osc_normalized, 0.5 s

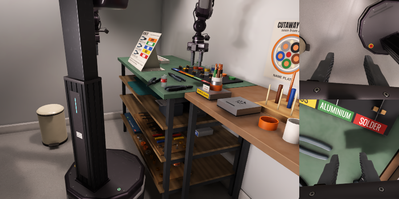R 371 -410 965, -1 0 -100, -13 -99 0, 36. L 229 278 980, 0 0 -100, -51 -86 0, 52. Base. Camera -768 -862 1187, 78 53 -35, 57 -82 2

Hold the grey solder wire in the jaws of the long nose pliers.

[0.448, -0.418, -0.056, -0.001, -0.005, -0.544, 0.35, -0.013, 0.013, -0.001, -0.004, -0.007, 0.022, 0.05, 0.000, 0.000, 0.000]
